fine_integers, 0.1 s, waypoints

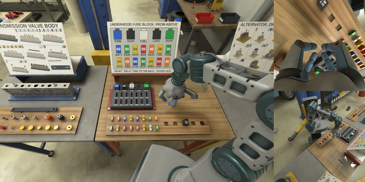R 392 205 113, 1 0 -100, -50 87 0, 26, tips 0 -24 156, 21 0 156, 0 21 156, -22 0 156. Base. Head 29 54. Camera 4 198 676, 51 28 -81, 48 -88 0
39238,20490,11343,-8060,30293,28,2553,0,-2357,15627,2134,0,15562,0,2096,15578,-2166,0,15564,0,0,0,5053,9503

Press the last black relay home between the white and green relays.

37338,15439,11335,-8193,30410,220,3301,0,-2563,15766,2590,0,15762,0,2635,15776,-2620,0,15761,-18,0,1,5049,9503
